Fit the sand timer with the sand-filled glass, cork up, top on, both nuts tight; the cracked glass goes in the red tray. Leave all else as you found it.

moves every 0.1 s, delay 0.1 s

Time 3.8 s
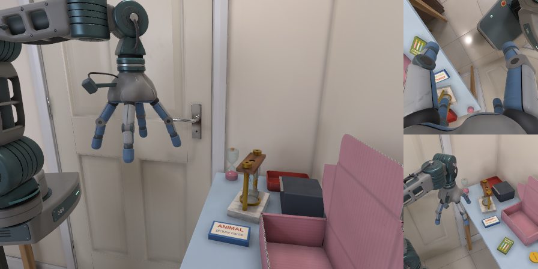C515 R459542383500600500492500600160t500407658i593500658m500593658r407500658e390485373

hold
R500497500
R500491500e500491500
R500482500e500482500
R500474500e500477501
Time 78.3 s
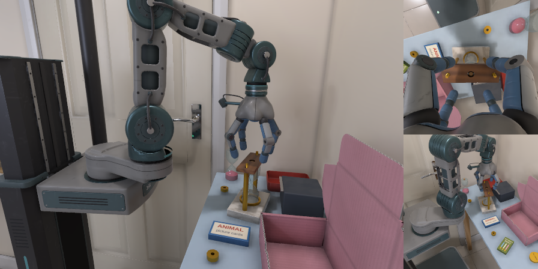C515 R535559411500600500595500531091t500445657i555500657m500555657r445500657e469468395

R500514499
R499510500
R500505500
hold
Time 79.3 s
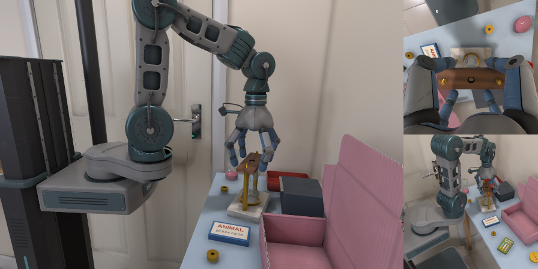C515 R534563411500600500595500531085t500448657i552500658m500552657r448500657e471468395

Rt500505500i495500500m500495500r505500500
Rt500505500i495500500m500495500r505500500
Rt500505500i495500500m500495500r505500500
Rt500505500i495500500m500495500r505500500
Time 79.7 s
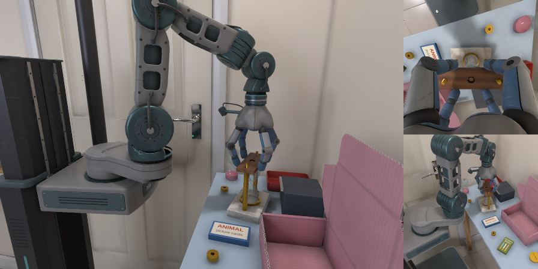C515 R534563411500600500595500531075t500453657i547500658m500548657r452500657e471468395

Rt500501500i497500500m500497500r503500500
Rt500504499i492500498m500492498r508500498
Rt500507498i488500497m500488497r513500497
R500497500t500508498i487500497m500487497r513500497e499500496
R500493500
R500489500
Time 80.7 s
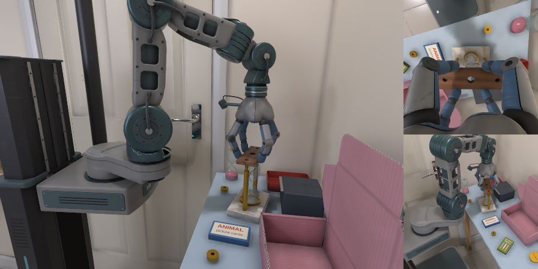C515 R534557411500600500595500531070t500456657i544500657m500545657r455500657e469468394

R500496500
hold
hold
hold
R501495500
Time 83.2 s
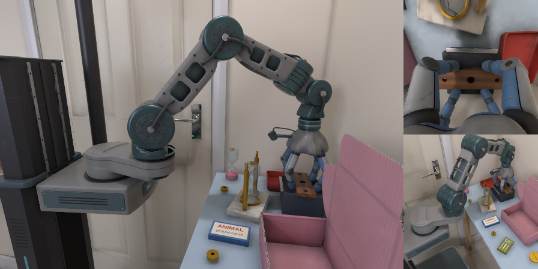C515 R573581411500600500585500552072t500455657i545500657m500546657r454500657e509484402

hold
Rt500503500i495500499m500494499r505500499
Rt500499500i501500500m500499500r501500500
Rt500498500i502500500m500502500r498500500
Rt500496500i504500500m500504500r496500500
Rt500492500i508500500m500508500r492500500
Rt500491500i509500500m500508500r491500500
Rt500492500i509500500m500507500r492500500
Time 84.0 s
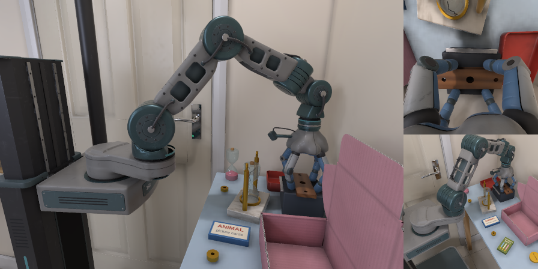C515 R573581411500600500585500552084t500449657i551500657m500552657r449500657e509484402

Rt500494501i507500501m500505500r493500501
R500498499
R500492499i504500500m500501500
R499481500t500502500i497500500m500497500r503500500
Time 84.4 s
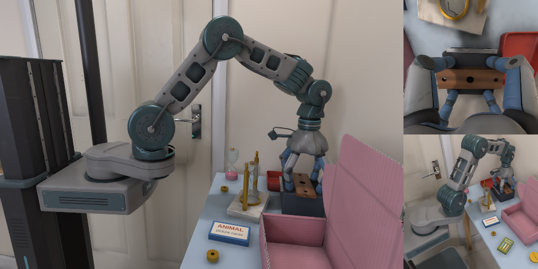C515 R573579411500600500586500552094t500443658i557500658m500556657r443500658e509483402

R495471500500501500500t500507499i490500499m500491499r510500499
R488463500500502500500t500503500i497500500m500498500r503500500
R479458500500504500500t500504500i495500500m500495500r505500500
R469458500500505500500t500499500i502500500m500502500r497500500
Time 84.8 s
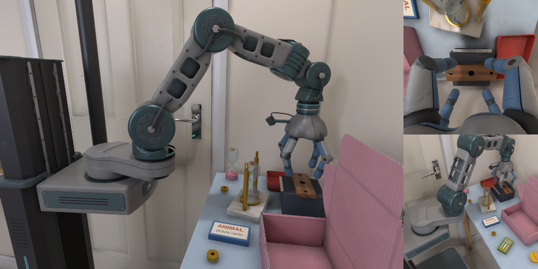C515 R569565411501600500587499549084t500448657i551500657m500551657r449500658e500477401

R460462500500507501500i502500500m500502500
R453470499500508501500t500498500e454483489
R449480499500509501500e452486487
R450489500500508501500e456490488
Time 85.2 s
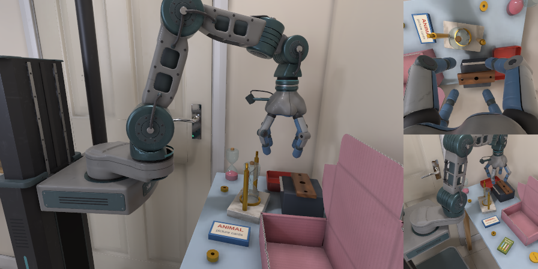C515 R553553411501600500591499541087t500447657i553500657m500553657r447500657e486471398

R456498501500507502500
R467505501500506502500
R479509500500504501500
R489512500
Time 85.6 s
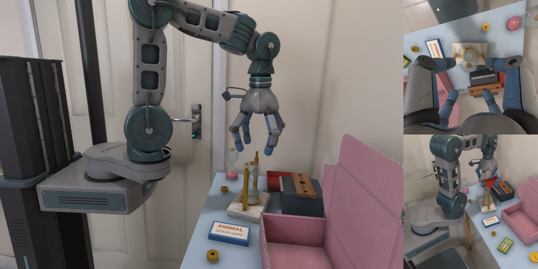C515 R536553411501600500595499531087t500447657i553500657m500553657r446500657e468468394

R495513500
R499511500
hold
hold
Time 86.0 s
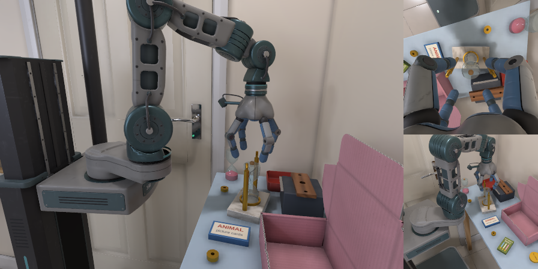C515 R535557411500600500595500531087t500447657i553500657m500553657r446500657e469468394

hold
R500504500t500512500i488500500m500489500r512500500
R500509500500501500500t500503500i495500500m500496500r505500500
R500515500t500503500m500497500
R500519500t500505500i495500500m500495500r505500500
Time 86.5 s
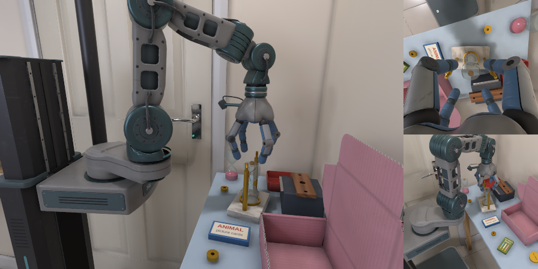C515 R535559411500600500595500531075t500453658i547500658m500547657r453500658e469468394

R500520500t500505500i495500500m500495500r505500500
R500519500t500505500i495500500r505500500
R500515500
R500510500t500505499i493500499m500493499r507500499
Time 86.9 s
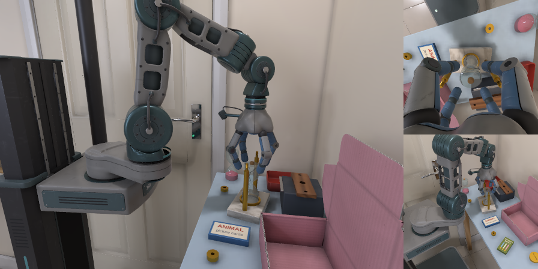C515 R535568411500600500595500530067t500457658i542500657m500543657r457500658e474468395

R500505500t500502500i497500500m500497500r503500500
Rt500499500i501500500m500499500r500500501
Rt500498500r498500500
Rt500499500
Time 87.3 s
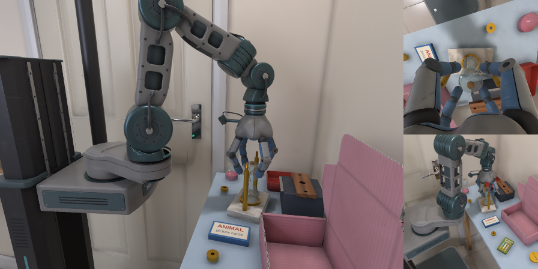C515 R535570411500600500595500530063t500459657i541500657m500540657r459500658e474468395

Ri501500500
Rt500504500i495500500m500496500r505500500
Ri495500500
Rt500504500i495500500
Rt500504500i495500500m500496500r505500500
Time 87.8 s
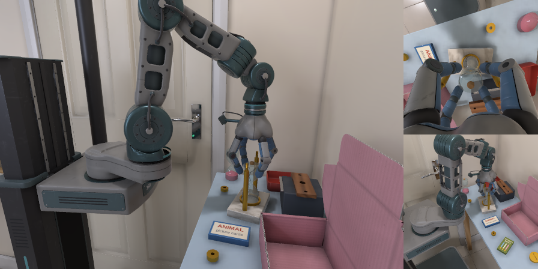C515 R535570411500600500595500530055t500462657i537500657m500537657r463500657e474468395

Rt500504500i495500500m500496500r505500500
Rt500504500i495500500r505500500
Rt500504500i495500500m500496500r505500500
Rt500504500i501500500r501500500
Rt500499500i501500500m500496501r499500500
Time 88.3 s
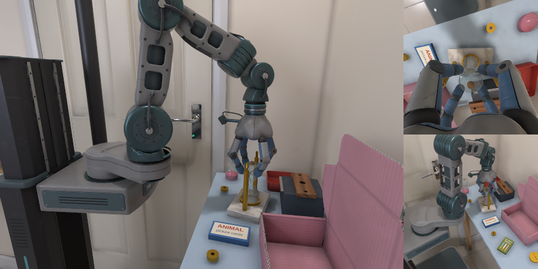C515 R535570411500600500595500530046t500468658i533500658m500533657r468500658e474468395

Rt500502499i495500498m500497499r505500498
Rt500506498i488500496m500492497r512500496
Rt500510496i483500494m500487494r517500494
R500498500t500510496m500486494r517500494
R500494500r516500494
R500492500t500509497
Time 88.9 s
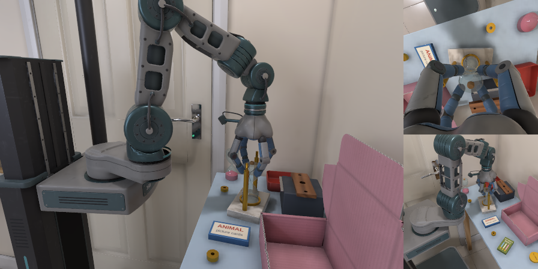C515 R535570411500600500595500530043t500469657i531500657m500531657r469500657e474468395

R500492500
R500494500
hold
R500499500
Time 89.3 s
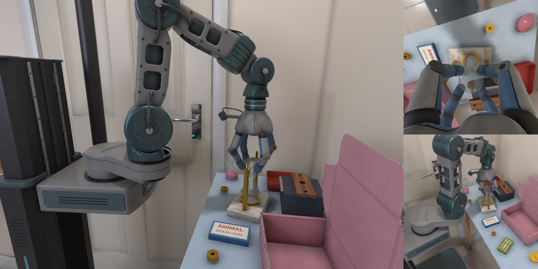C515 R535566411500600500595500530043t500469657i531500657m500531657r469500657e472468395

hold
hold
R500493500
R502486500
R507478499
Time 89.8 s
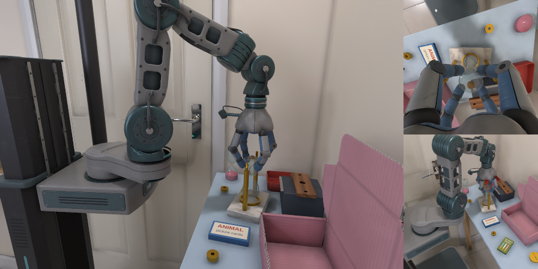C515 R535563411500600500595500530043t500469657i531500657m500531657r469500657e471468395

R513473498
R520470498
R526472499
R530477505
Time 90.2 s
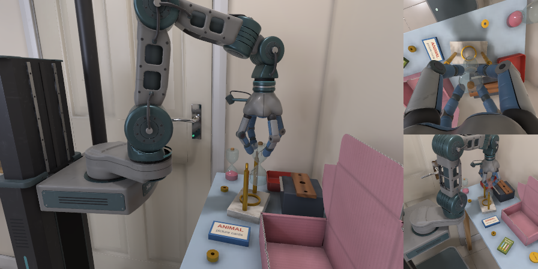C515 R541553410500600500595500530043t500469657i531500657m500531657r469500657e472468395

R532482512
R535486523
R537490532
R537495539
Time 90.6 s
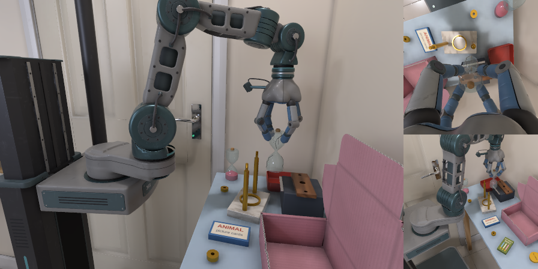C515 R557545419500600500595500530043t500469657i531500657m500531657r469500657e488471403

R535499542
R533505542
R530510540
R525517533
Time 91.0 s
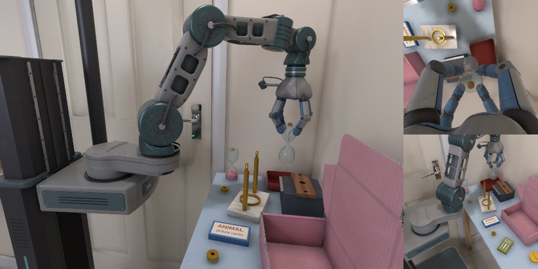C515 R570546434499600500595501530043t500469657i531500657m500531657r469500657e499475412

R519523525
R512527515
R507528509
R502523504
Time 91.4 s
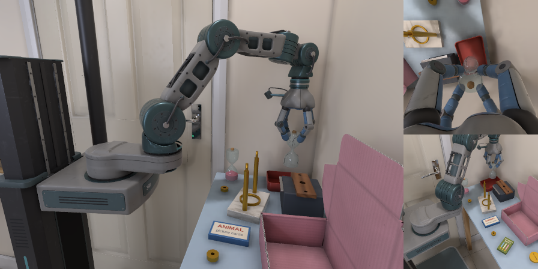C515 R577557444500600500595500530043t500469657i531500657m500531657r469500657e510482421

R500516501
R500507499
hold
hold
